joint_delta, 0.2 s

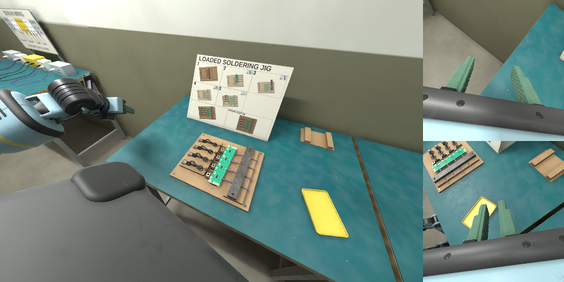R joints 128 60 -86 93 -52 62 -47, 579 -225 219, 20 74 -65, 97 -26 0, 17. L joints 148 118 -108 128 -132 70 53, 386 623 129, 58 45 -68, 62 -78 1, 60. Torso joints 327. Base. Head 36 45. Camera 205 48 449, 57 41 -71, 59 -81 0

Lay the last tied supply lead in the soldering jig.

R500499500499500500500500 L484566545450589403320500 B500500500
